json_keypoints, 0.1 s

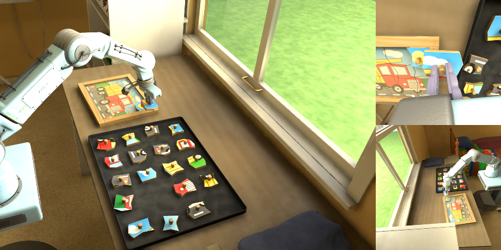R 672 277 849, 15 4 -99, 29 -96 0, 13. Base. Camera 254 -912 1689, 37 70 -61, 91 -41 7
{"arm": {"points": [654.5, 272.0, 967.9, 667.6, 292.6, 849.3, 677.2, 261.3, 849.4]}, "base": [0.0, 0.0, 0.000]}

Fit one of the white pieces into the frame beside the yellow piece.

{"arm": {"points": [647.1, 323.6, 966.5, 660.6, 343.7, 848.1, 669.4, 315.9, 848.0]}, "base": [-0.1, 0.0, 0.000]}
